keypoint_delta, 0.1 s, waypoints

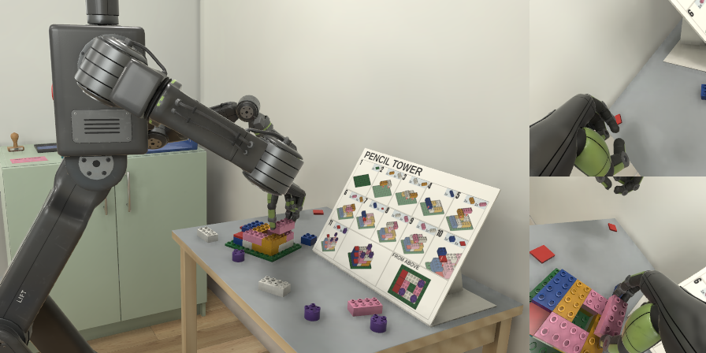R 56 470 1322, -1 100 -1, 62 1 78, 57, tips 15 11 124, 23 84 125, 6 84 125, -10 42 57, -22 41 51. L 65 405 1552, 1 100 0, -99 1 -14, 2, tips 18 -35 107, 18 -60 108, 6 -43 74, -10 -40 66, -22 -39 60. Base. Camera 549, 1 26 97, 100 -3 0

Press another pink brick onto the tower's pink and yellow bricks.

R499500500510501511492500490t503537491i499480497m500481495r499500500l501499501 L501500500494501500503501502t500500500i500500500m500500500r500500500l500500500 B500500500
